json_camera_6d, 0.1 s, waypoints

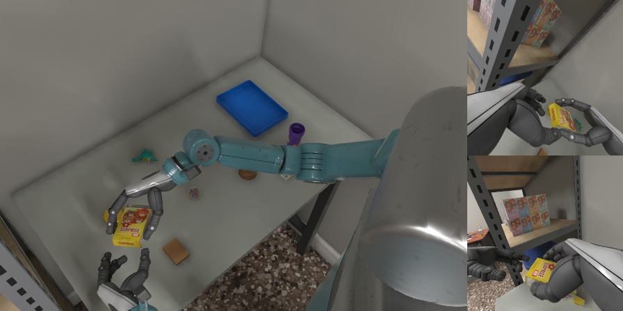R -204 158 863, -16 99 -1, -99 -16 0, 55, tips 17 23 124, 22 97 125, 3 88 128. L -197 197 808, 13 -58 80, 94 -18 -28, 53, tips 18 -20 125, 21 -102 125, 5 -74 125. Base. Camera 940, 6 -61 -79
{"right": {"position": [-0.204, 0.158, 0.863], "rotation": [0.003, -0.005, -1.000, -0.986, -0.164, -0.002], "gripper": 0.055, "thumb": [0.017, 0.023, 0.124], "index": [0.022, 0.097, 0.125], "middle": [0.003, 0.088, 0.128]}, "left": {"position": [-0.197, 0.197, 0.808], "rotation": [-0.308, -0.792, -0.527, 0.942, -0.178, -0.284], "gripper": 0.053, "thumb": [0.018, -0.020, 0.125], "index": [0.021, -0.102, 0.125], "middle": [0.005, -0.074, 0.125]}, "base": [0.000, 0.000, 0.000]}

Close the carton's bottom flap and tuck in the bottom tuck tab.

{"right": {"position": [-0.169, 0.187, 0.904], "rotation": [-0.107, 0.113, -0.988, -0.948, -0.311, 0.067], "gripper": 0.040, "thumb": [0.017, 0.040, 0.119], "index": [0.022, 0.097, 0.125], "middle": [0.005, 0.068, 0.125]}, "left": {"position": [-0.186, 0.205, 0.834], "rotation": [-0.095, -0.905, -0.414, 0.975, 0.000, -0.222], "gripper": 0.079, "thumb": [0.015, -0.004, 0.124], "index": [0.021, -0.106, 0.124], "middle": [0.004, -0.091, 0.125]}, "base": [0.000, 0.000, 0.000]}
